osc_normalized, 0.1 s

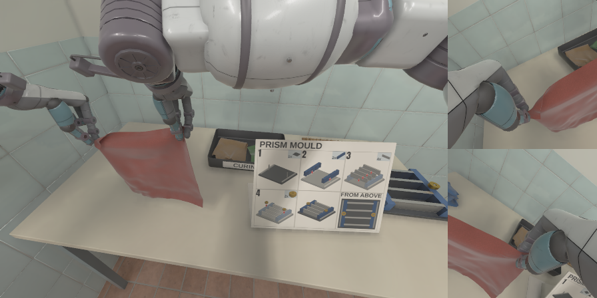R 570 157 334, 0 0 -100, 100 -2 0, 0, tips 21 52 154, 30 67 156, 6 62 154. L 573 419 299, 0 -14 -99, -100 1 0, 0, tips 21 -46 154, 26 -64 155, 9 -56 78. Base. Head 6 40. Camera 210 8 590, 76 7 -64, 10 -100 0

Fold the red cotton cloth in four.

[-0.007, 0.012, -0.006, 0.000, 0.000, 0.000, 1.00, 0.000, 0.000, 0.000, 0.000, 0.000, 0.000, 0.000, 0.000, 0.000, -0.009, 0.013, -0.008, 0.000, 0.000, 0.000, 1.00, 0.000, 0.000, 0.000, 0.000, 0.000, 0.000, 0.000, 0.000, 0.000, 0.000, 0.000, 0.000, 0.000, 0.000]
